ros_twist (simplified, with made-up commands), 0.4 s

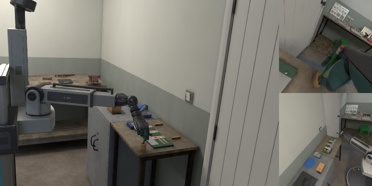R 635 -387 91, 18 0 -98, 1 -100 1, 26, tips 15 27 122, 23 67 123, 6 68 123, -8 30 75, -18 31 67. Base. Camera -11 -1730 739, 39 89 -24, 92 -38 7

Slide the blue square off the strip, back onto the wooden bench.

twist: {linear: {x: -0.049, y: 0.001, z: 0.008}, angular: {x: 0.01, y: -0.18, z: 0.00}}
gripper: {position: 0.029}
thumb: {thumb_x: 0.001, thumb_y: -0.002, thumb_z: -0.001}
index: {index_x: -0.002, index_y: 0.003, index_z: 0.000}
middle: {middle_x: 0.002, middle_y: 0.005, middle_z: 0.000}
ring: {ring_x: 0.000, ring_y: 0.001, ring_z: 0.003}
little: {little_x: 0.002, little_y: 0.000, little_z: 0.004}
cmd_vel: {linear: {x: 0.000, y: 0.000}, angular: {z: 0.000}}
